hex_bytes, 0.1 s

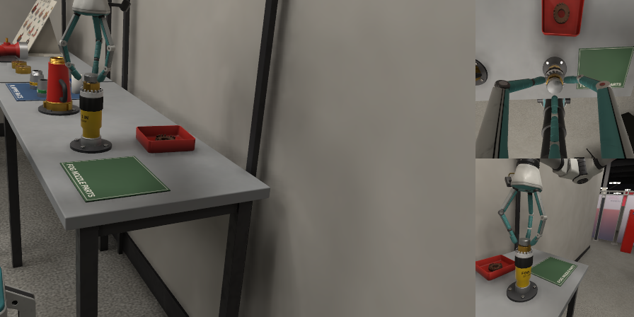R -335 243 1193, 0 100 0, -1 0 -100, 46, tips 0 -29 199, 25 15 199, -26 14 199. Base. Camera 1189, 3 33 94, 99 -10 0

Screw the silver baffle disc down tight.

80E8087FD7FC7FE551BCF800800800800800800800800800800800800
